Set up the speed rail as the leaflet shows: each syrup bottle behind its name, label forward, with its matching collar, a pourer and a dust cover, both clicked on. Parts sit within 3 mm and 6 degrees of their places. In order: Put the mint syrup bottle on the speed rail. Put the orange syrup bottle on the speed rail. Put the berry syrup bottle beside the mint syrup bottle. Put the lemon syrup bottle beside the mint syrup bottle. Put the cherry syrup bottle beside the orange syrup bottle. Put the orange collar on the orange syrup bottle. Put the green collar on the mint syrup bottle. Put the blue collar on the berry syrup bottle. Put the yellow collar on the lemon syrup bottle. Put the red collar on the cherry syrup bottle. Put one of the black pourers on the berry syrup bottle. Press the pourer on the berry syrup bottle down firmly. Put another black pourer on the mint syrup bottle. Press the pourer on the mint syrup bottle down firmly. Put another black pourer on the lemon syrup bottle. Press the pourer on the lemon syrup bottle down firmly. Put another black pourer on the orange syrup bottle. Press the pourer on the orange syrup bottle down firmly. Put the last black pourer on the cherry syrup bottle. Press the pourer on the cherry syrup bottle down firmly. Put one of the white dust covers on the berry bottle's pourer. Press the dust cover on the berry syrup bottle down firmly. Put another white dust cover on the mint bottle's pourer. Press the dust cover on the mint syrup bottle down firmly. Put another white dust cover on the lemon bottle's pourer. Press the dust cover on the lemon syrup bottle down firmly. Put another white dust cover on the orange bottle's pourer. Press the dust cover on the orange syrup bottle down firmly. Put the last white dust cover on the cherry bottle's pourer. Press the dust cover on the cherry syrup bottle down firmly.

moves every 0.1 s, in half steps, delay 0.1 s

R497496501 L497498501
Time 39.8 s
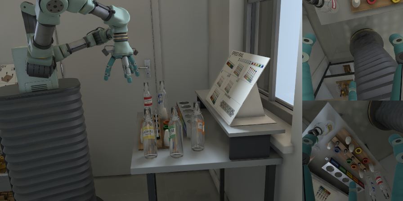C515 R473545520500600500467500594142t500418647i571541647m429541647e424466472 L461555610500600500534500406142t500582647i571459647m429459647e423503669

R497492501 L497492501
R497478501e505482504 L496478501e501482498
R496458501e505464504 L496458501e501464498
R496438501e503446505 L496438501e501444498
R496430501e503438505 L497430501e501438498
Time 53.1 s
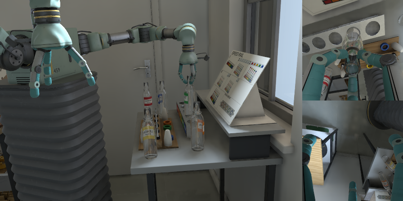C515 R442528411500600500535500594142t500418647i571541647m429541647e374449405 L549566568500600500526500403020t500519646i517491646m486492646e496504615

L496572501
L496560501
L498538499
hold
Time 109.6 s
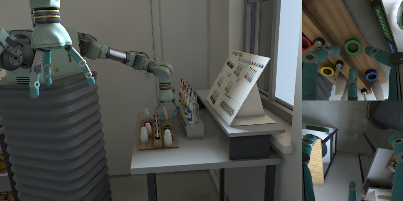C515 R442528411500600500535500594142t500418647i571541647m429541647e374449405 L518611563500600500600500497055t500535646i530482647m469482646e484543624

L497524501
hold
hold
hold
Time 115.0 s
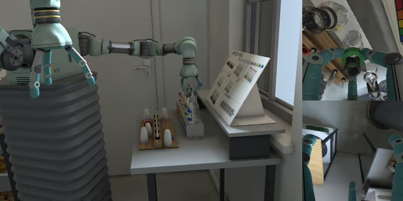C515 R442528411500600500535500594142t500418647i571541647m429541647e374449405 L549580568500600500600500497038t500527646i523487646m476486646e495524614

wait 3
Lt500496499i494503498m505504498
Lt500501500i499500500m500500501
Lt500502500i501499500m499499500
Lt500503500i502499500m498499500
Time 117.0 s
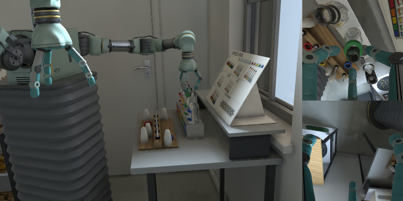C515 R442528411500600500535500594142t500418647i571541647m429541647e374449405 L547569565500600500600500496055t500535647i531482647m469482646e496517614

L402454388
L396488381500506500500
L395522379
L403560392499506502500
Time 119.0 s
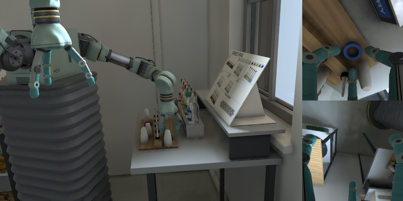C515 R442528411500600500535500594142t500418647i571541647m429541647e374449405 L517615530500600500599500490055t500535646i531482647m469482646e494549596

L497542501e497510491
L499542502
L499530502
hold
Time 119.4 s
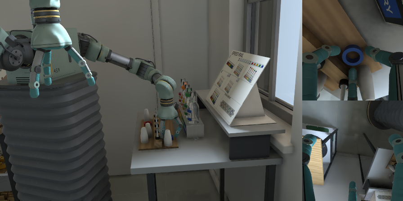C515 R442528410500600500535500594142t500418647i571541647m429541647e374449405 L517621530500600500599500490055t500535646i531482647m469483646e493551595

hold
Lt500496500i496502500m503501500
Lm504501500
Lt500495500i496502500m504501500
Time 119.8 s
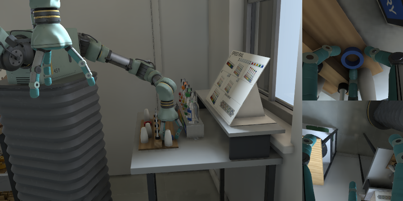C515 R442528411500600500535500594142t500418647i571541647m429541647e374449405 L517622530500600500599500490049t500532646i528484646m471485646e493551595

Lt500495500i496502500m504501500
Lt500496500i496502500m504501500
Lt500495500i496502500m504501500
Lt500495500i496503500m504501500
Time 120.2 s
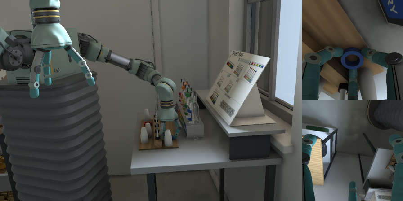C515 R442528411500600500535500594142t500418647i571541647m429541647e374449405 L517622530500600500599500490041t500527647i525485647m475486646e493551595

Lt500499500i498501500m501500500
Lt500497498i494504497m505503498
Lt500493497i490506495m509506496
L499496502t500492497i489507495m511507496
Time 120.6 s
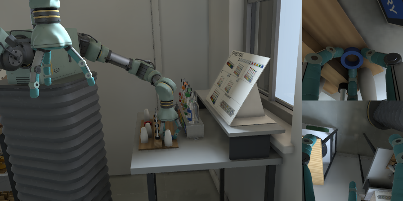C515 R442528410500600500535500594142t500418647i571541647m429541647e374449405 L517622530500600500599500490038t500526646i524486646m476486646e493551595

L497482501i490506496
L497464501
L499436502m510505496
L501410503
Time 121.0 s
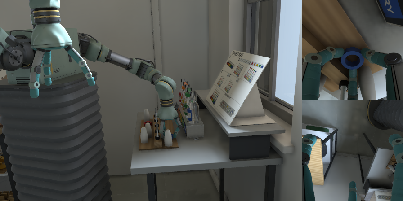C515 R442528411500600500535500594142t500418647i571541647m429541647e374449405 L517618530500600500599500490038t500526646i523487646m476487646e494549596

L504382506
L510362508
L519350513
L530348518499500502500
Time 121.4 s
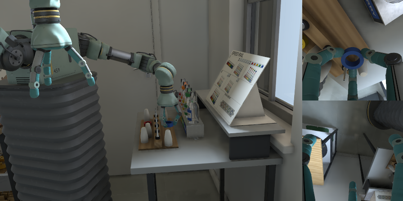C515 R442528411500600500535500594142t500418647i571541647m429541647e374449405 L519599531501600500599499490038t500526646i524487646m476487646e498538598

L546352528
L560360535
L577372542
L589384549
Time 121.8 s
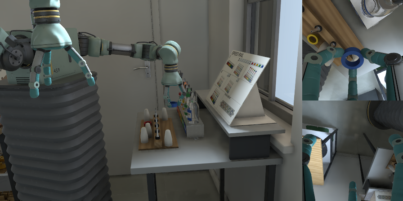C515 R442528411500600500535500594142t500418647i571541647m429541647e374449405 L527577535500600500599500490038t500526646i524487646m476487646e501523601

L594398552
L594414552
L585432547
L573454541
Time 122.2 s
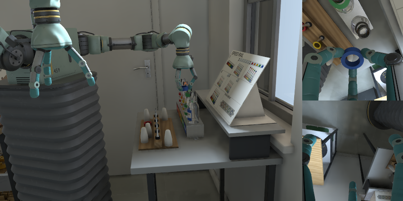C515 R442528411500600500535500594142t500418647i571541647m429541647e374449405 L542563543499600500599501490038t500526646i524487646m476487646e502512601

L549480529
L530502518t500492497i490504497m509506496
L514510509
L505508504
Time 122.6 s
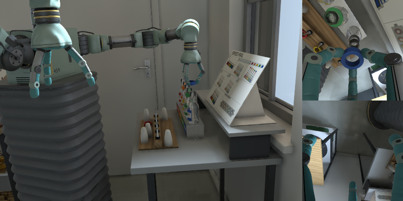C515 R442528411500600500535500594142t500418647i571541647m429541647e374449405 L549561547499600500599501490038t500526646i523486646m476487646e502510599

hold
hold
hold
L499512502
L501526503
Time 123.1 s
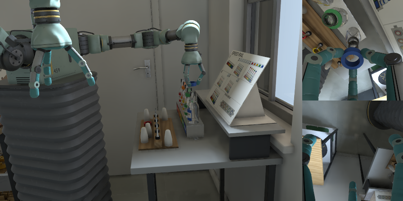C515 R442528411500600500535500594142t500418647i571541647m429541647e374449405 L550562547500600500599500490038t500526646i523486646m476487646e502510599

L501540503
L501542503
L500540500
L499538502i491506496m510506496
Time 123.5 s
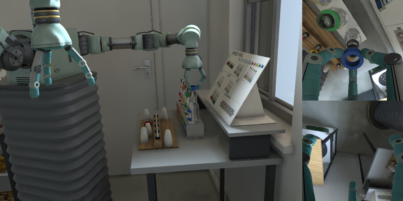C515 R442528411500600500535500594142t500418647i571541647m429541647e374449405 L550569547500600500599500490038t500526646i523486646m476487646e502514599

L497546501
L497554501
L496556501
L497548501
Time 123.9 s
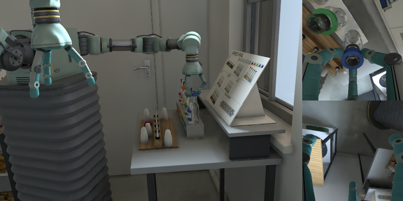C515 R442528411500600500535500594142t500418647i571541647m429541647e374449405 L550577547500600500599500490038t500526646i523486646m476487646e502519599

L497530501
hold
hold
hold
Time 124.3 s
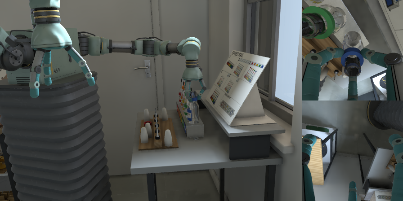C515 R442528411500600500535500594142t500418647i571541647m429541647e374449405 L550580547500600500599500490038t500526646i523486646m476487646e502521599

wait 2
Lt500495498i494504498m506504498
Lt500499500i498501500m502501500
Lt500501500i501500500m499500500
Lt500502500i502499500m498499500
Lt500504500i503498500m497498500
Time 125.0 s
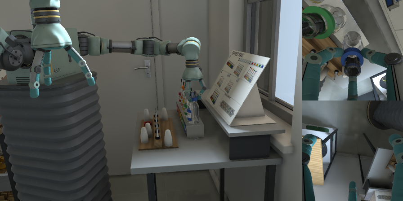C515 R442528411500600500535500594142t500418647i571541647m429541647e374449405 L550580547500600500599500490040t500527646i525486646m475486646e502521598

Lt500506500i504497500m495497500
Lt500507500i505497500
Lm497498500
hold
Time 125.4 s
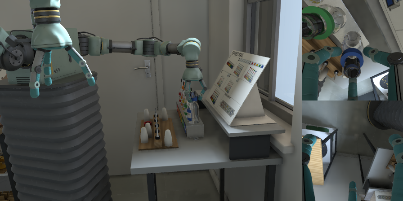C515 R442528411500600500535500594142t500418647i571541647m429541647e374449405 L550581547500600500599500490053t500535646i530482646m470483646e502521599

Lm499499500
L497492501i501500500
L497476501
L496454501e504482495
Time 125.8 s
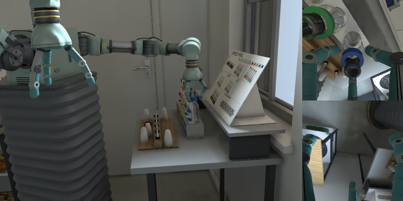C515 R442528411500600500535500594142t500418647i571541647m429541647e374449405 L550580547500600500599500490055t500536646i531482646m469482646e502521599

L491422503e504466499
L477404505500502500500i499501500m501501500
L455406508500508500500t500496499i494503499m506503499
L429432512500514500500t500500501i500500501m500500501
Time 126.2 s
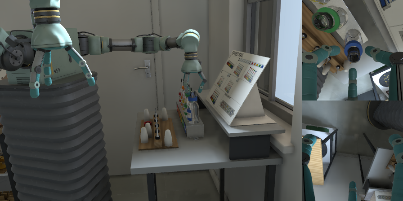C515 R442528411500600500535500594142t500418647i571541647m429541647e374449405 L548568547500600500599500489053t500535646i530483646m471483646e501515601

L400480515500524500500t500501501
L378526518500530500500i502498501
L367566519500536500500i501499500m499499500
L365590520499538502500
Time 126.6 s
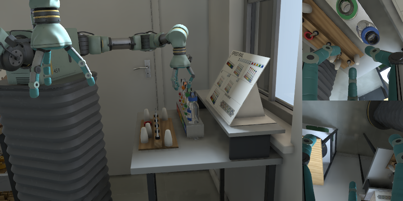C515 R442528411500600500535500594142t500418647i571541647m429541647e374449405 L531568549501600500597499475054t500535647i530482647m470482647e498516611

L369606520499538502500
L372614519499538502500
L376618518499538502500
L379620517500540500500
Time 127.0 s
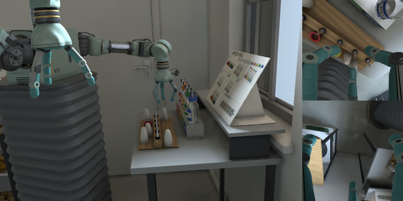C515 R442528411500600500535500594142t500418647i571541647m429541647e374449405 L511585552501600500589499455055t500536647i531482647m470482647e492526620

L385620517500540500500
L394614515500538500500
L409602514499532502500
L427588511499524502500
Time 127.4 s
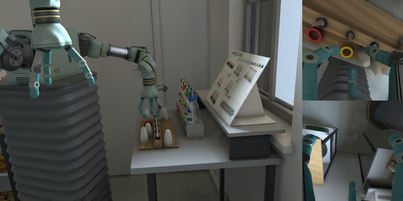C515 R442528411500600500535500594142t500418647i571541647m429541647e374449405 L495604554500600500578500438055t500536647i531482647m469482647e487535624

L451570507
L471554505
L487532502
hold
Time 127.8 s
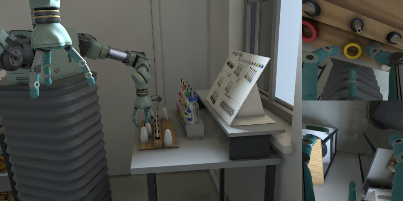C515 R442528411500600500535500594142t500418647i571541647m429541647e374449405 L489614555500600500574500433055t500536647i531482647m469482647e484541624

hold
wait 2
L498512499
L496528499
L496540499
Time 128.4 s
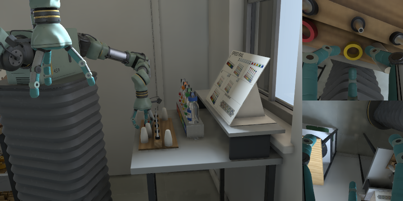C515 R442528411500600500535500594142t500418647i571541647m429541647e374449405 L488615555500600500574500433055t500536647i531482647m469482647e484542624

L498540499t500495500i496503500m504503500
L500528500t500494500i495503500m505503500
Lt500494500i495503500
Lt500494500i495503500m505503500
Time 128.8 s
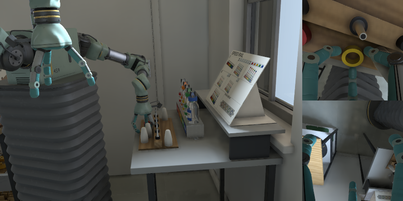C515 R442528411500600500535500594142t500418647i571541647m429541647e374449405 L488622555500600500575500433046t500531647i527484647m473484647e483545623

Lt500494500i495503500m505503500
Lt500494500i495503500m505503500
Lt500497498i496502498m503502498
Lt500494497i491505496m507505496
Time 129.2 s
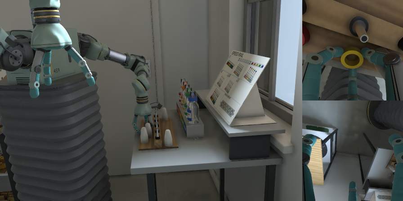C515 R442528411500600500535500594142t500418647i571541647m429541647e374449405 L488622555500600500575500433039t500527647i524486648m476486647e483545623

Lt500491496i488508494m512507494
hold
L497494501m511506496
L497480501i489506496
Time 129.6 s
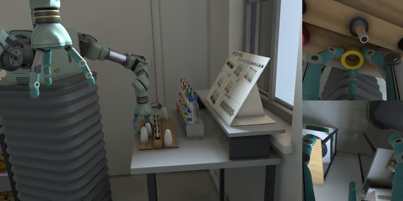C515 R442528411500600500535500594142t500418647i571541647m429541647e374449405 L488622555500600500574500433038t500527647i523487646m476487646e483545623

L499460502
L503430503
L510402508
L528376518500502500500
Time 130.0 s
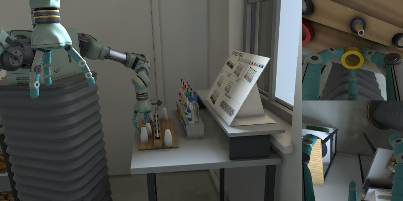C515 R442528411500600500535500594142t500418647i571541647m429541647e374449405 L489614555500600500575500433038t500526647i523486646m476487646e484541624

L546362528500504500500
L569362540500508500500
L587370550500510500500
L601382559500512500500
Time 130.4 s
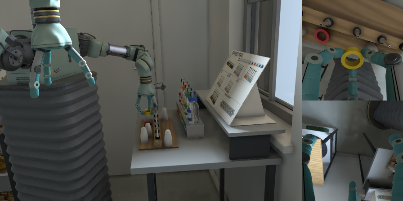C515 R442528411500600500535500594142t500418647i571541647m429541647e374449405 L498593560500600500572500431038t500526646i523486646m476487646e485528629

L611392564500512500500
L616402568500514500500
L622408570500514500500
L624414571500514500500i490508496m512505496
